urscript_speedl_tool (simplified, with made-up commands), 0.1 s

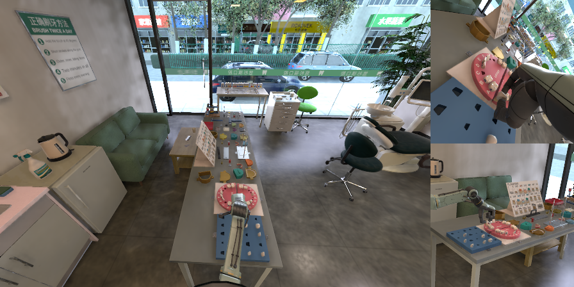R 140 870 506, 20 98 7, 2 -7 100, 7, tips 22 37 128, 24 72 131, 8 54 76, -13 52 67. Base. Head 5 36. Camera 939, 0 59 81, 100 0 0

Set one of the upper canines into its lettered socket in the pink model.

speedl(in_tool([0.081, 0.083, -0.010, 0.13, -0.02, 0.85]), a=5)
rq_move(255)
set_thumb([0.000, 0.000, 0.000])
set_index([0.000, 0.000, 0.000])
set_middle([0.000, 0.000, 0.000])
set_ring([0.000, 0.000, 0.000])
set_base([0.000, 0.000, 0.00])
set_head([0.00, 0.00])
